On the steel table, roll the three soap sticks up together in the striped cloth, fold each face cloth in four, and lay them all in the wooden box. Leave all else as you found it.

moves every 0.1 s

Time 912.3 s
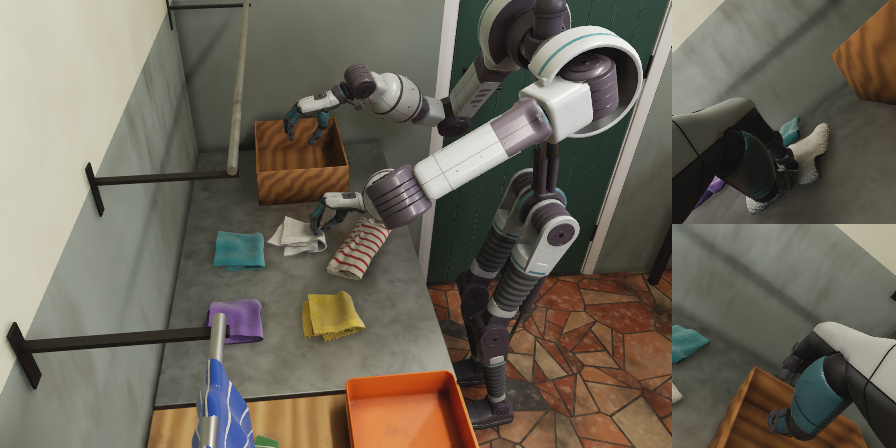C537 R475718655466594497406466491044t521526653i530590655m506591654e603730713 L489764601445583489583556508000t517455653i534439654m505436655e536676509

L489489498503502498500
L487487497504502498500
L485484498504502497500
L485484498504502497500e498482488
L484483498504502497500e498481488
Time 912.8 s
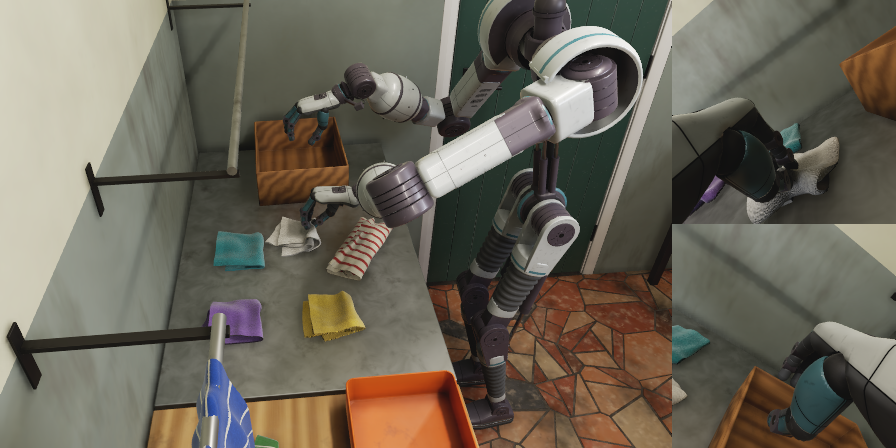C537 R475718655466594497406466491044t521526653i530590655m506591654e603730713 L482757600449586496585552509000t517455653i534439654m505436655e536669503

L485484498504502497500e499483488
L484483497504502497500e500483488
L483482497504502497500e500482488
L482481498504502496500e500482489
L482482498504502496500e500484489
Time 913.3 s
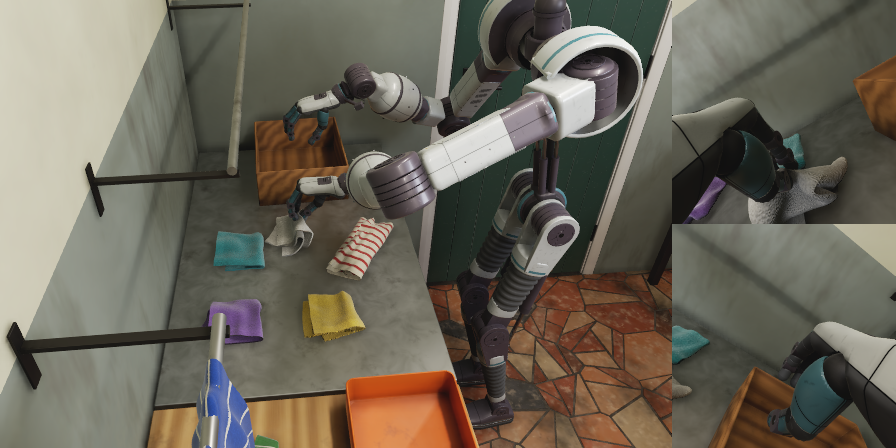C537 R475718655466594497406466491044t521526653i530590655m506591654e603730713 L474748599454589503589546509000t517455653i534439654m505436655e536660497

L482481498504502497500e501484489
L484481499504502497500e501485491
L485482499504501497500e501485492
L487484498504501497500e501487492
L487483499504501497500e501487492
